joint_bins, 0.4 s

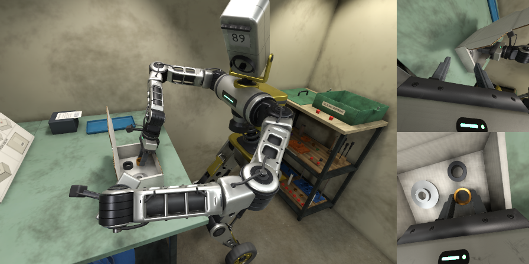R joints 98 19 -113 101 72 -66 88, 475 -43 27, 34 0 -94, 1 -100 0, 37. L joints 81 45 -76 56 130 -84 -31, 561 230 148, 1 -77 -64, -64 -50 59, 56. Torso joints 346. Base. Camera 530 660 599, -35 -78 -52, -93 37 7

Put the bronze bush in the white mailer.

126 127 127 126 126 129 128 111 128 128 128 128 128 128 128 130 128 128 128 128
